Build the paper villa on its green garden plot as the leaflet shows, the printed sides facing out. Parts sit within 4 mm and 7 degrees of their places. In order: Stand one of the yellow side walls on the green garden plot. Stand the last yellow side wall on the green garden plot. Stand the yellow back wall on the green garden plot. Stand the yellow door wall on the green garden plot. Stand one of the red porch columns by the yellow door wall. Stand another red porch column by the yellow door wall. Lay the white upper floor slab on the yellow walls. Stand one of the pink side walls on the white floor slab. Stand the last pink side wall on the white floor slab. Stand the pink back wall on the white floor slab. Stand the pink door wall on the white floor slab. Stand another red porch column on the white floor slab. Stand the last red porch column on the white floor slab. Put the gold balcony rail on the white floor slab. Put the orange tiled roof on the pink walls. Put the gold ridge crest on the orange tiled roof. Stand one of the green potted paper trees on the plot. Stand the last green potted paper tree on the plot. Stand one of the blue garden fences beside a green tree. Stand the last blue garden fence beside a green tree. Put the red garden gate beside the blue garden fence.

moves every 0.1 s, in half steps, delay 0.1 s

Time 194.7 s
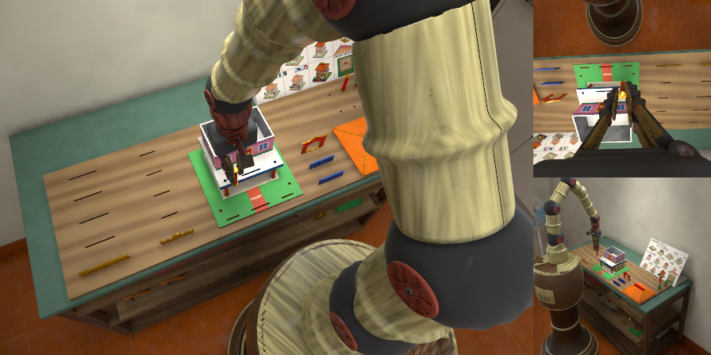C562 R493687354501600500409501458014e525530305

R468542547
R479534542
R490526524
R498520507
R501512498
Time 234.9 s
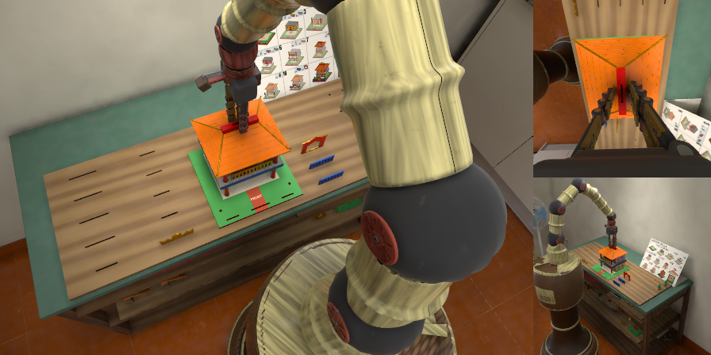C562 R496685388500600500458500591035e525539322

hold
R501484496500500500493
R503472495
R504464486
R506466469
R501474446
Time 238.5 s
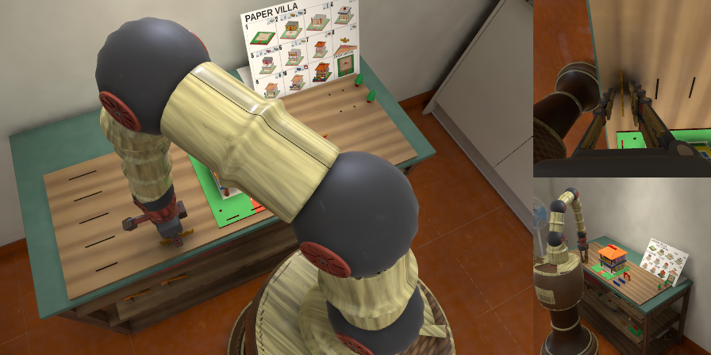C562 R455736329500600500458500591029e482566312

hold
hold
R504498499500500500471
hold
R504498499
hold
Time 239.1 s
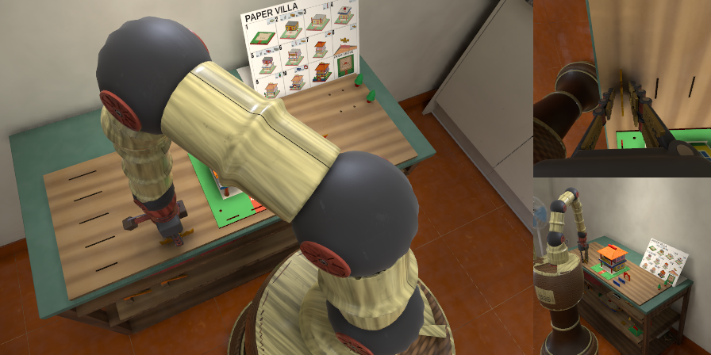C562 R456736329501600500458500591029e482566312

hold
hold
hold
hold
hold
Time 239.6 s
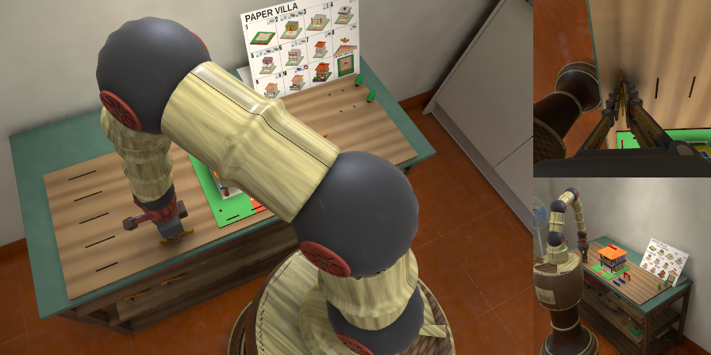C562 R456736329501600500458500591004e482566312

hold
hold
R504498499
hold
hold
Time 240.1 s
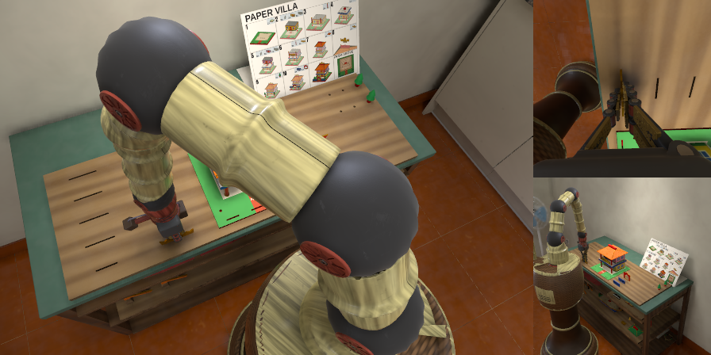C562 R456736329501600500458500591003e482566312

R504486499
R504474499
R504454499
R504438499
R502416501
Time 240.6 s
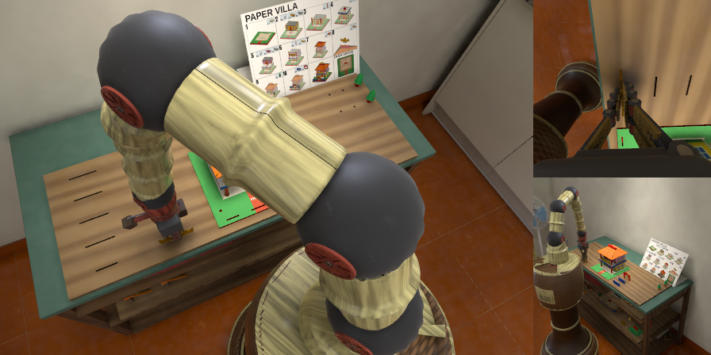C562 R456732329500600500458500591003e484563310

R503402503
R508392512
R516394520
R527400534
R537410547
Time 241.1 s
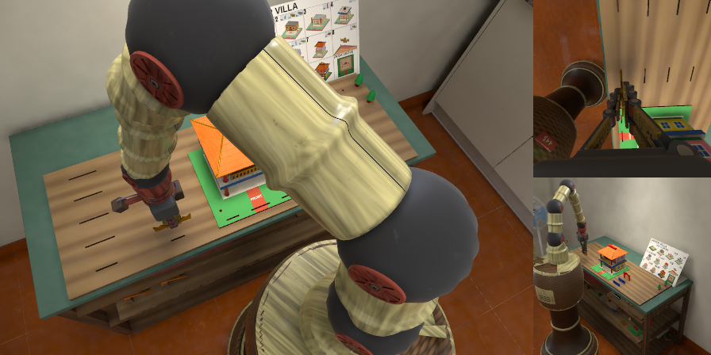C562 R457709330500600500457500591003e497546303

R549420561
R554430572
R561438578
R564444581
R566448583
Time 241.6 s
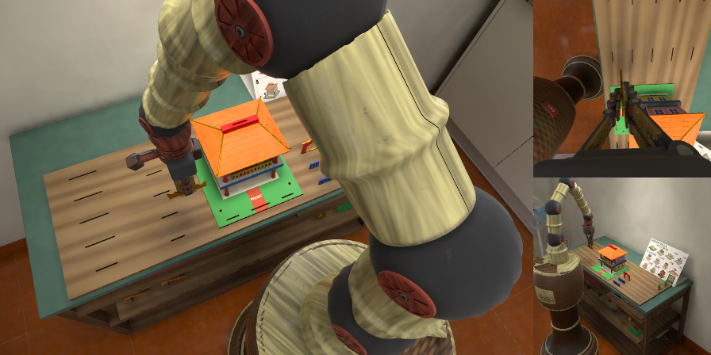C562 R467691343499600500458500591003e513535303

R566448583
R567448585
R567448585
R567450585
R564452583
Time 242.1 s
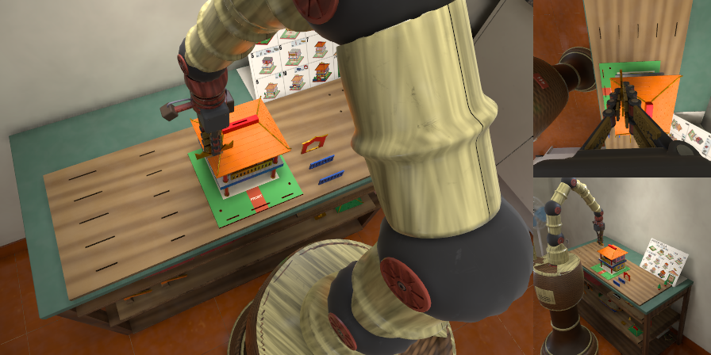C562 R484677366499600499458500591003e524531306

R557464581
R547480574
R530506560501500498500
R514522546
R504530522
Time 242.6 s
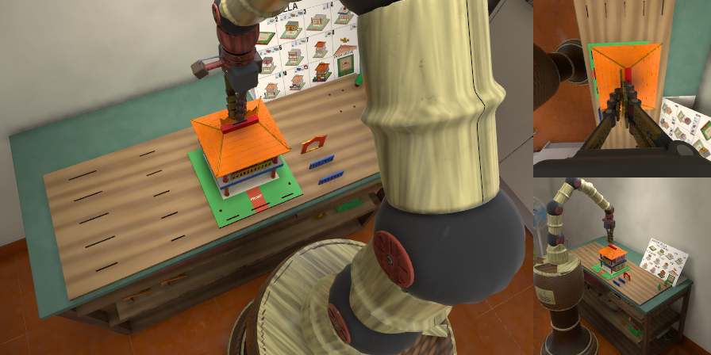C562 R496671385500600499458501591003e529532313

R502522506
R501510498
R501502496502500499500
hold
hold
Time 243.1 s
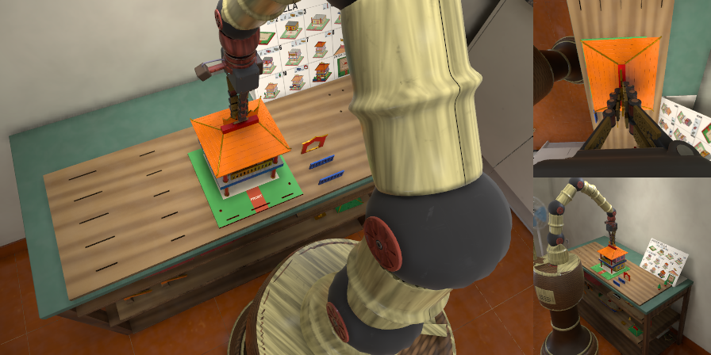C562 R497676388501600500458500591003e527535317

hold
hold
hold
R501494496
hold
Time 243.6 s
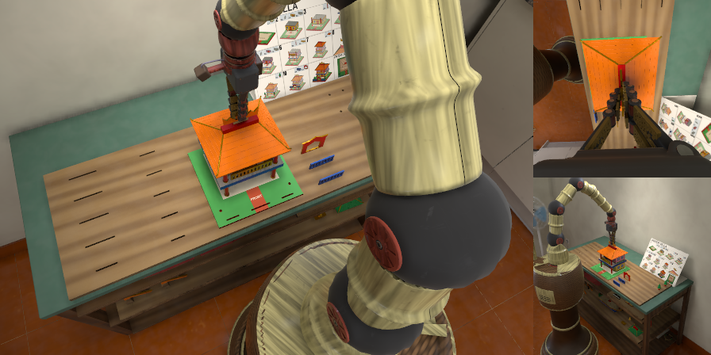C562 R497676388501600500457500591003e527535318

R499496496
hold
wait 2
R499498498
hold
R499500498
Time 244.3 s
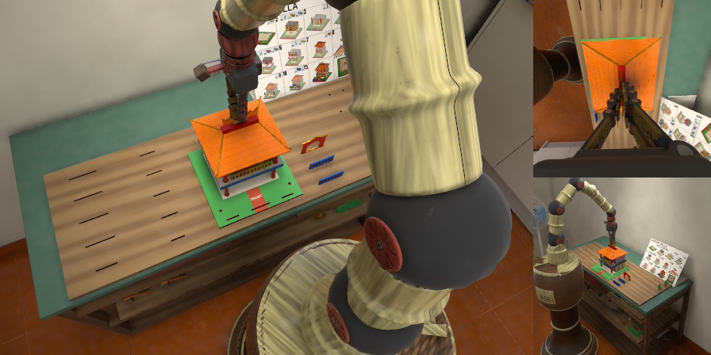C562 R496676388501600500457500591003e527535317

R499502498
R499504498
R499506498
R501506498
R501508498
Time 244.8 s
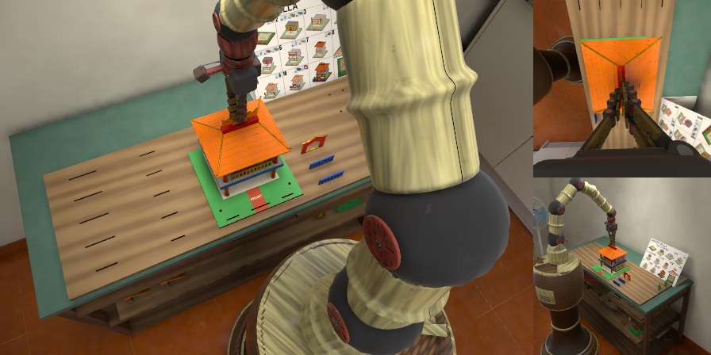C562 R496678388501600500457501591003e527536318

R501508498
R501506498
hold
hold
R501498496500500500516
hold
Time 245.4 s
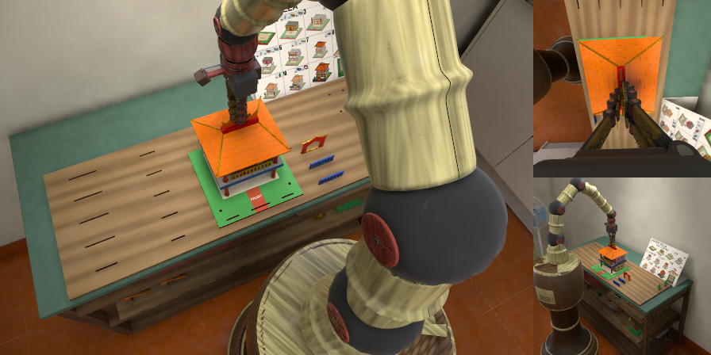C562 R496680388501600500458500591003e526537320

hold
hold
hold
hold
hold
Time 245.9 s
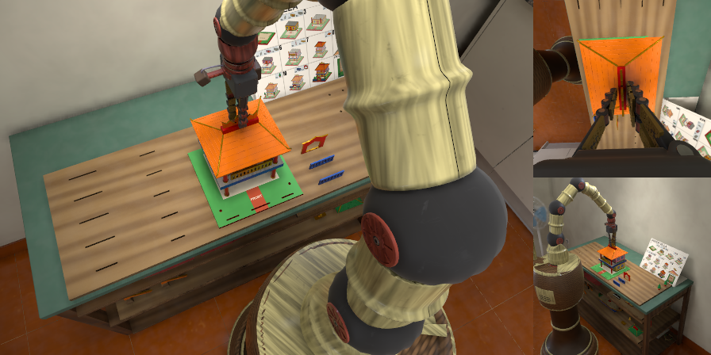C562 R496680388501600500458501591022e526537320

hold
R501482498500500500528
R501468498
R502448499
R507442502
R524450512
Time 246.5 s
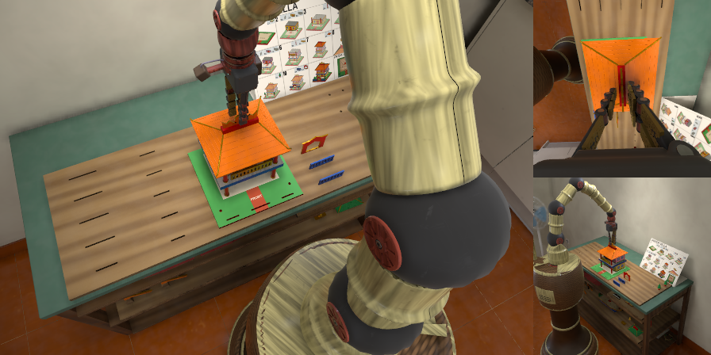C562 R496675388501600500457501591026e527535317

R544474522
R566504539501498498500
R582524551503496495500
R591538554504494493500
R594542556504492493500
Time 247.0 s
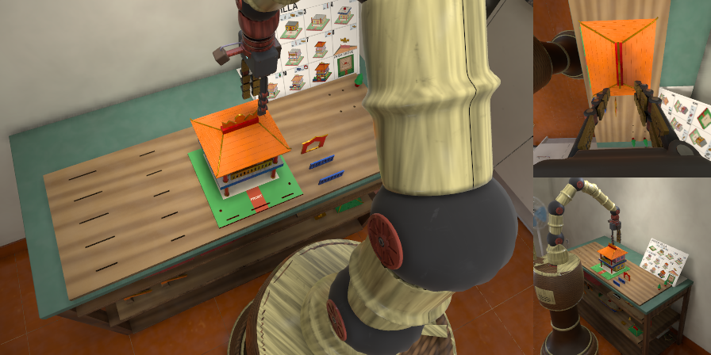C562 R508671396502600500456500590050e532534319

R593544554505490490500
R593544554505490490500
R593542554507488489500
R593542554507488489500
R593542554509490489500
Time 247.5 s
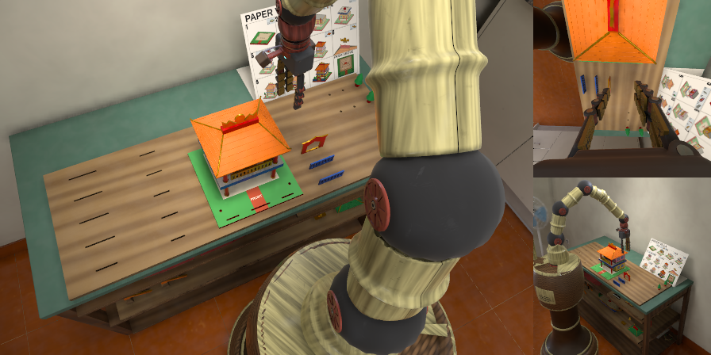C562 R531683410508600504449501586050e539542331

R594544556509490489500
R593542554507490489500
R592542556507488489500
R592542556510488491500
R594544556510488491500
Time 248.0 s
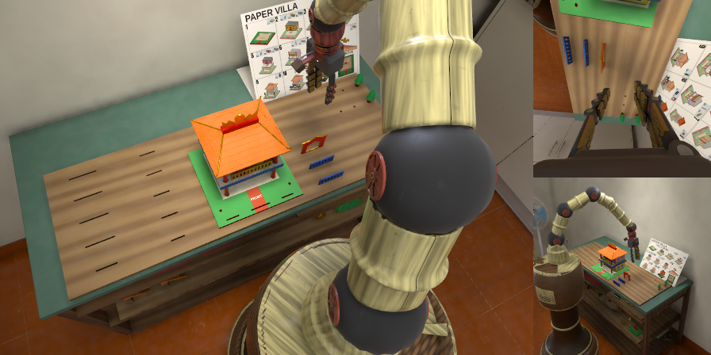C562 R555694425515598510442501581050e547552343

R593542554510490491500
R593542554509490489500
R591542554509490489500
R591542554508488491500
R592542556508490493500
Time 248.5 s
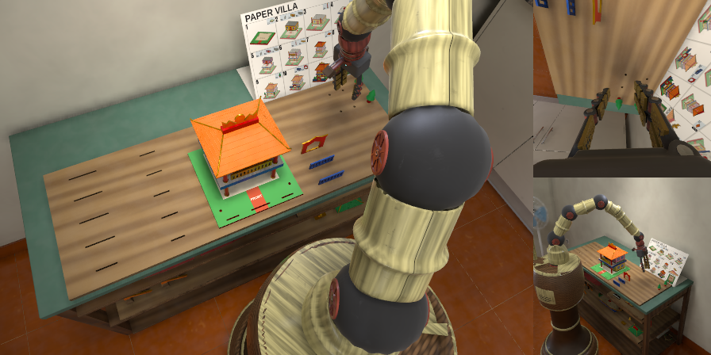C562 R576705438520597517435500576050e557564353

R591544554508492493500
R586550550507494494500
R576556544505494494500
R553560532
R531562520
